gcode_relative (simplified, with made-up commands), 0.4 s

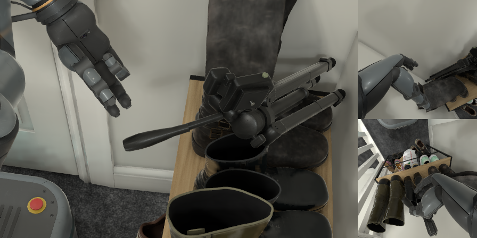R 421 -47 318, 69 -66 -30, 8 48 -87, 40, tips 17 18 124, 26 75 124, 6 75 124, -13 40 67. L 565 222 516, 0 0 -100, -100 0 0, 96, tips 17 13 122, 29 -106 124, 6 -107 125, -18 -107 121. Camera 567 -536 944, -6 60 -80, 99 14 3

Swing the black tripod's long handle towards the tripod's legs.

T1 G91 G1 X29.1 Y-25.1 Z-20.5 A-0.1 B0.7 C0.0 S39.9
T1 M100 (thumb) -0.1 1.0 0.0
